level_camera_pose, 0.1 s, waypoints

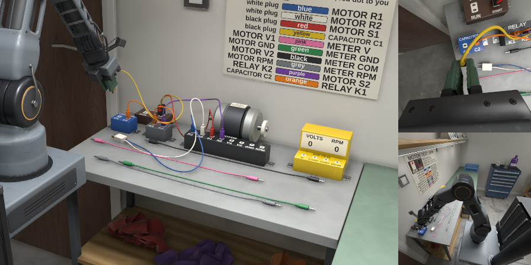R -263 522 1506, 22 88 43, 89 0 -46, 11. Base. Camera 1492, 1 41 91, 100 -3 0
R434630627522588543589500454011 B500500500

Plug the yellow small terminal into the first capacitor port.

R436630631523585547591499458000
